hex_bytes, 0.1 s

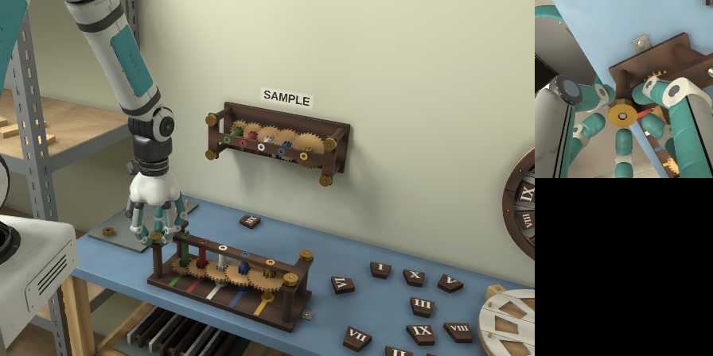R -204 561 877, 0 100 0, 97 0 -22, 38, tips 0 -27 147, 26 -8 147, 16 22 146, -16 22 146, -26 -9 147. Base. Camera 688, 3 43 90, 100 -6 0

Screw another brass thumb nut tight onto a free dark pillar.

8008008007FD809576C1F800800800800800800800800800800800800800800800800800800
